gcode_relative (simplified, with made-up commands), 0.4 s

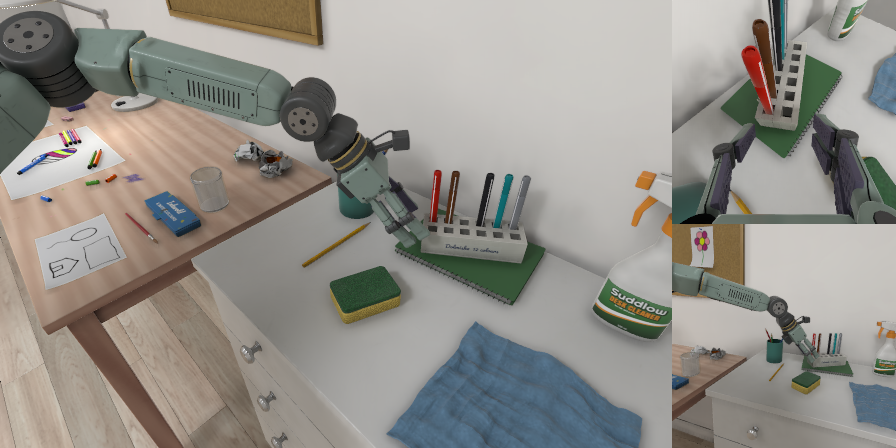R 501 -651 73, -2 -62 -78, -100 4 -1, 72. Camera -19 -568 461, 79 7 -61, 4 -100 -5

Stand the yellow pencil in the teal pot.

G91 G1 X-5.4 Y33.6 Z11.4 A9.6 B-1.0 C12.4 S23.8
